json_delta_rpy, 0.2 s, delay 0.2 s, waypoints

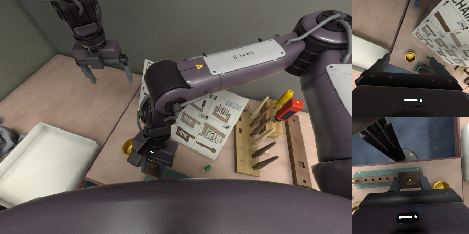R 211 61 228, -42 17 -89, 36 93 1, 44. L 487 192 334, 0 0 -100, 0 -100 0, 110. Base. Camera 120 -3 684, 52 -2 -86, -4 -100 0

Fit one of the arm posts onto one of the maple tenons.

{"right": {"position": {"x": 2.0, "y": -0.1, "z": -4.0}, "rotation": {"roll": -1.0, "pitch": -0.8, "yaw": -0.4}, "grip": 0.31}, "left": {"position": {"x": 1.5, "y": 1.2, "z": -0.2}}, "base": {"forward": -0.2, "left": 0.2, "turn_left": 0.0}}
